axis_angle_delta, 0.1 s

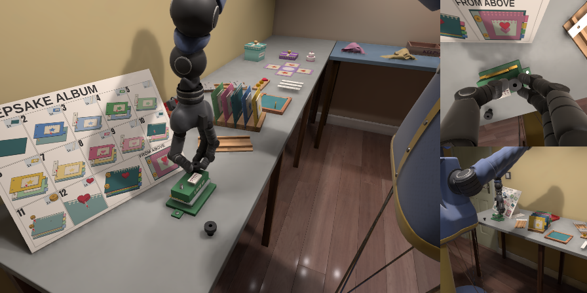R 609 49 86, -1 -1 -100, -37 -93 1, 15, tips 0 -20 175, 15 17 177, -15 18 177. Base. Camera 303 552 509, 36 -77 -54, -90 -43 1

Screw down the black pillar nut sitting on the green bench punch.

position: 0.0 0.0 0.1; rotation: 0.00 -0.03 -1.00 16.7; gripper: 0.0; thumb: 0.0 2.7 -1.3; index: 0.0 -2.0 -0.9; middle: 0.0 -2.2 -0.9
base: 0.0 0.0 0.0
